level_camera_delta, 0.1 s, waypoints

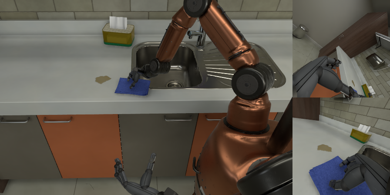R -73 735 941, -53 84 -14, -26 -1 97, 29, tips 13 10 104, 13 67 106, 5 37 63, -8 34 56. L -24 552 376, -6 -17 98, 96 -26 1, 81, tips 13 10 103, 18 -89 104, 3 -89 105, -11 -90 102. Camera 1665, 1 66 75, 100 -1 0

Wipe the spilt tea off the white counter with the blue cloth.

R501510500500500500499t500500500i500500500m500500500r499500500 L500500500
